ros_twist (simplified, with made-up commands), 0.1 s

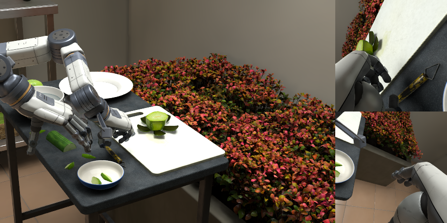R 458 -113 188, 7 3 -100, 91 41 8, 96, tips 15 -12 123, 21 106 124, 4 106 125, -13 107 122, -28 104 102. L 483 197 34, -25 29 -92, -73 -69 -2, 12, tips 17 -28 106, 17 -66 108, 6 -43 74, -10 -41 66, -21 -39 60. Camera 863 -1000 722, -17 89 -42, 98 21 5

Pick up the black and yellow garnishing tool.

right_twist: {linear: {x: 0.000, y: 0.000, z: 0.000}, angular: {x: 0.00, y: 0.00, z: 0.00}}
right_gripper: {position: 0.096}
right_thumb: {thumb_x: 0.000, thumb_y: 0.000, thumb_z: 0.000}
right_index: {index_x: 0.000, index_y: 0.000, index_z: 0.000}
right_middle: {middle_x: 0.000, middle_y: 0.000, middle_z: 0.000}
right_ring: {ring_x: 0.000, ring_y: 0.000, ring_z: 0.000}
right_little: {little_x: 0.000, little_y: 0.000, little_z: 0.000}
left_twist: {linear: {x: -0.001, y: 0.000, z: 0.051}, angular: {x: 0.00, y: 0.00, z: 0.00}}
left_gripper: {position: 0.012}
left_thumb: {thumb_x: 0.000, thumb_y: 0.000, thumb_z: 0.000}
left_index: {index_x: 0.000, index_y: 0.000, index_z: 0.000}
left_middle: {middle_x: 0.000, middle_y: 0.000, middle_z: 0.000}
left_ring: {ring_x: 0.000, ring_y: 0.000, ring_z: 0.000}
left_little: {little_x: 0.000, little_y: 0.000, little_z: 0.000}
